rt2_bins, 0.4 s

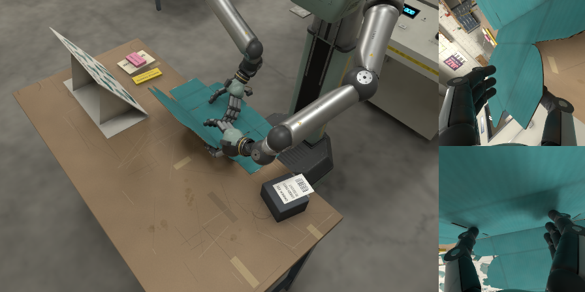R 514 -35 25, 66 -4 -75, 16 98 10, 120, tips 0 -70 145, 23 69 146, 0 68 147, -23 68 147. L 688 123 142, 16 -91 -39, 58 41 -71, 55, tips 0 37 145, 23 -36 147, 0 -36 147, -23 -36 147. Base. Camera 1143 722 1053, -39 -47 -79, -78 63 1

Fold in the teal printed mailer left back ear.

0 128 128 128 128 128 128 43 128 129 128 128 127 128 128 128 128 128 128 128 125 138 89 139 138 102 142 128 128 128 128 128 128 128 128 128 128 128 128 128 128 128
